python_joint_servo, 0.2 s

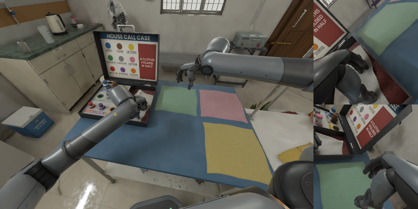R joints 75 91 -74 119 81 -49 33, 595 -260 163, -1 0 -100, 94 33 -1, 58, tips 17 10 123, 27 84 124, 6 84 125, -13 40 67. L joints 39 29 -48 108 30 -76 35, 564 -14 25, -2 0 -100, -86 51 1, 58, tips 17 -9 123, 27 -84 125, 6 -84 124, -13 -40 67. Torso joints 566. Base. Head -11 46. Camera 128 -16 522, 68 -14 -72, -20 -98 0
right.servo_j([1.317, 1.587, -1.300, 2.070, 1.406, -0.855, 0.575])
right.gripper.move(0.058)
right.move_thumb(0.017, 0.010, 0.123)
right.move_index(0.027, 0.084, 0.124)
right.move_middle(0.006, 0.084, 0.125)
right.move_ring(-0.013, 0.040, 0.067)
left.servo_j([0.683, 0.505, -0.838, 1.888, 0.530, -1.328, 0.612])
left.gripper.move(0.058)
left.move_thumb(0.017, -0.009, 0.123)
left.move_index(0.027, -0.084, 0.125)
left.move_middle(0.006, -0.084, 0.124)
left.move_ring(-0.013, -0.040, 0.067)
torso.move(0.566)
base.move(0.000, 0.000, 0.000)
head.move(-0.200, 0.799)

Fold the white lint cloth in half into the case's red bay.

right.servo_j([1.317, 1.584, -1.300, 2.066, 1.407, -0.855, 0.573])
right.move_thumb(0.017, 0.009, 0.123)
right.move_index(0.027, 0.084, 0.125)
right.move_ring(-0.013, 0.040, 0.066)
left.servo_j([0.683, 0.502, -0.842, 1.880, 0.534, -1.327, 0.610])
left.move_middle(0.006, -0.084, 0.125)
left.move_ring(-0.013, -0.040, 0.066)
